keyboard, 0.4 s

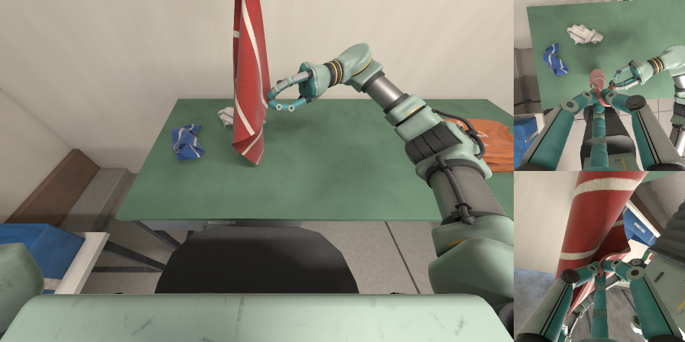R 38 229 416, -92 18 -34, 34 0 -94, 2, tips 0 -4 148, 10 8 147, -9 7 147. L -27 3 414, 6 93 37, 90 -22 39, 0, tips 0 11 148, 3 -5 148, -6 -5 148. Base. Head 0 52. Camera 1363, 0 79 61, 100 0 0

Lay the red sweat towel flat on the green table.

R> d5 r5 s1 i2 e2 l2 z48 L> a4 q3 l2 z53
